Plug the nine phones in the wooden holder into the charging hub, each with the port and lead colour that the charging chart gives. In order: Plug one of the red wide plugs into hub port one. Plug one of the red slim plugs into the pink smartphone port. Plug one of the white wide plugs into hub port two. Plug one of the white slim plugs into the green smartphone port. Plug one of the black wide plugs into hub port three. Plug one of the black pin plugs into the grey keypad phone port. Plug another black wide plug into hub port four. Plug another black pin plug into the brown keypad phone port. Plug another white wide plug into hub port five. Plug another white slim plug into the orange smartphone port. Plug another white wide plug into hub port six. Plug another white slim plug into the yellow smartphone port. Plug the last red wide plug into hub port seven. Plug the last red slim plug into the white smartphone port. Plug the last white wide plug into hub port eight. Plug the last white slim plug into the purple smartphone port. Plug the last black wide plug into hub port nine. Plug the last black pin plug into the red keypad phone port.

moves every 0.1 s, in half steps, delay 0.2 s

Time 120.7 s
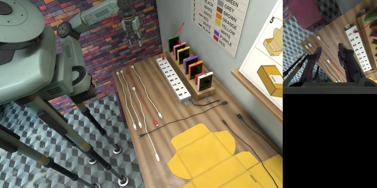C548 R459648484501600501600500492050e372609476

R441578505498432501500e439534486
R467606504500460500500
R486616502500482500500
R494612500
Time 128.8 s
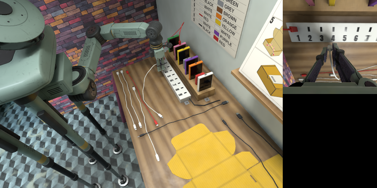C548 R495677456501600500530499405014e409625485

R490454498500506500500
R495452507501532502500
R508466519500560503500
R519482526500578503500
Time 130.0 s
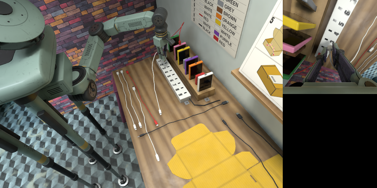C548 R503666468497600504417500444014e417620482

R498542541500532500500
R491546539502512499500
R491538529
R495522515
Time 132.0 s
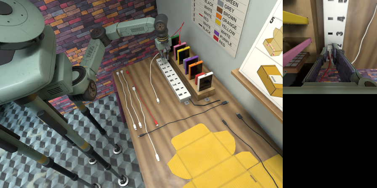C548 R503680477499600505405501469014e415629484

R500518500
R500522500
R500522500498500501500
hold
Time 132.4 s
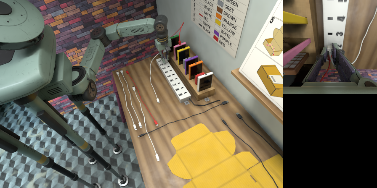C548 R503681477499600505405501469014e414629485

hold
R500504500
R500498500
R500496500
hold
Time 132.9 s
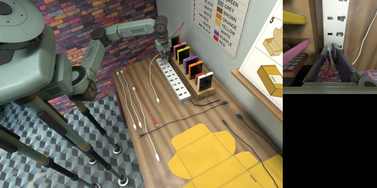C548 R503682477499600504405500469014e415629485

hold
R500496500500500500513
hold
hold
hold
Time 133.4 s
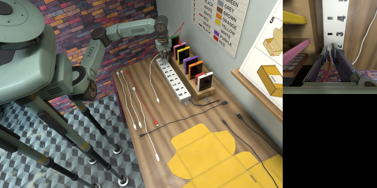C548 R503681477499600504405500469019e415629485

hold
hold
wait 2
R509492477
R516476455
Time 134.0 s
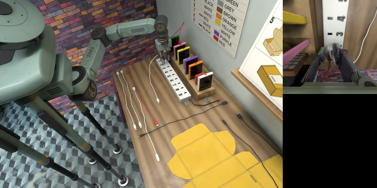C548 R503681477499600504405500469028e415629485

R519444445
R513414457497500500500
R509386474496500498500
R501376486493500498518
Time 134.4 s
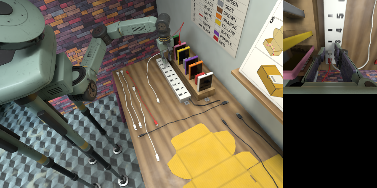C548 R506670468499600504405500469028e419623482

R488388468
R477416438494500500500
R465466404
R460512387
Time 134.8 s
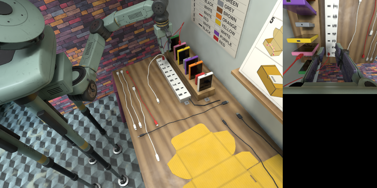C548 R504647460500600500405500469040e420613479

R455534376500502500500
R453534377
R452538373
R457544379
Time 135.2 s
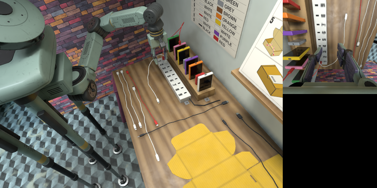C548 R495651436501600501405501470046e418611479

R463564398
R471584422
R481604450
R493608477
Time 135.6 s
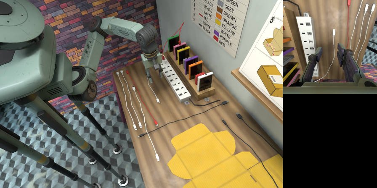C548 R487664414501600501405501470046e423612477

R498594491
R499566498
R498536501
hold
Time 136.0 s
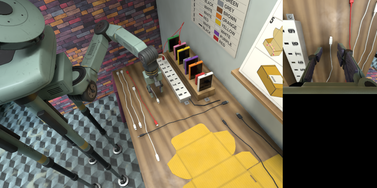C548 R486683411500600500405500470046e426619479

hold
hold
R500500500
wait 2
R498522501500504500480
R497540500500508500500
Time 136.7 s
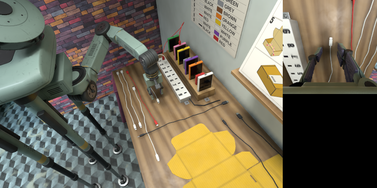C548 R485685411500600500405500470046e426620479

R497544500
R499538498500504500500
R500522500
R500508500
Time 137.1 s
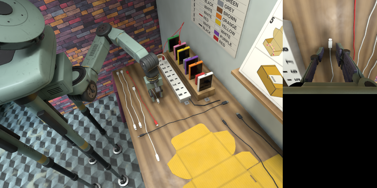C548 R485692411500600500404500473029e427624480

hold
R500500500500500500483
hold
hold
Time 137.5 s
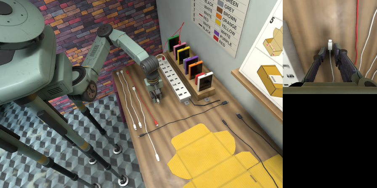C548 R485694411500600500403500474026e427624480

hold
hold
hold
hold
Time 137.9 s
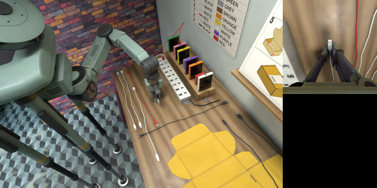C548 R485694411500600500403500474012e427624480

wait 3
R500472500
R500440500
R501402502
R501382507498494501500
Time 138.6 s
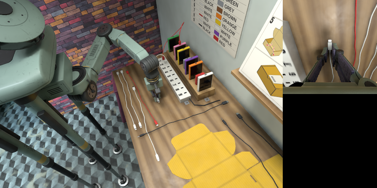C548 R485688411500600500403500474011e426622480

R501388528498470501500
R501408551501442502500
R503448571501422502500e455490506
R504484578501414502500e456510513
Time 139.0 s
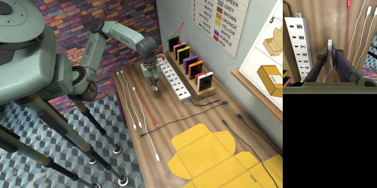C548 R485666417500600500411500455011e419611478

R504500585498406501500
R503500584500406500500
R502500582501408502500e461506507
R503504581503408500500e470512507
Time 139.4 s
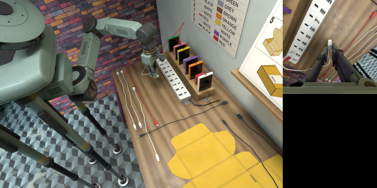C548 R486663434500600499456499410011e409611480

R504522578501412502500
R502542574503418500500
R502574548502446499500
R501598523502474499500
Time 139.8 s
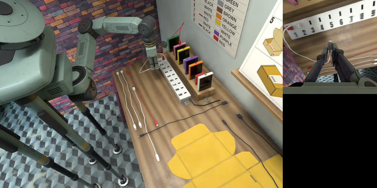C548 R487668450499600499518500402011e403612481

R500594506500492500500
R500568500
R499534498
R499512498
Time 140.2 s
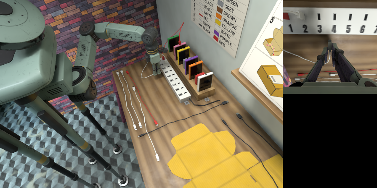C548 R487686453499600499531500405011e403619484

hold
hold
R510500502
R518502506
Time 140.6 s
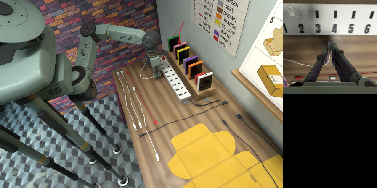C548 R487687453500600500530500405011e403619484

R519500507
R515496505502500499500
R511490504
R513484502
